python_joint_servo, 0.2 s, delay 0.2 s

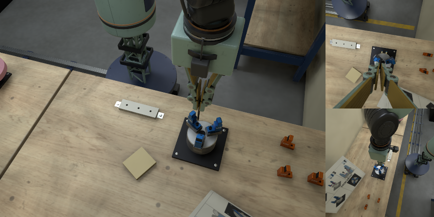R joints 52 39 98 0 43 -143, 524 -627 224, 0 0 -100, 100 1 0, 4. Torso joints 220. Camera 582 -992 778, -22 48 -85, 95 32 -6
arm.servo_j([0.903, 0.680, 1.708, -0.001, 0.751, -2.488])
arm.gripper.move(0.004)
torso.move(0.220)

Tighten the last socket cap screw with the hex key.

arm.servo_j([0.903, 0.703, 1.722, 0.000, 0.715, -2.492])
arm.gripper.move(0.000)
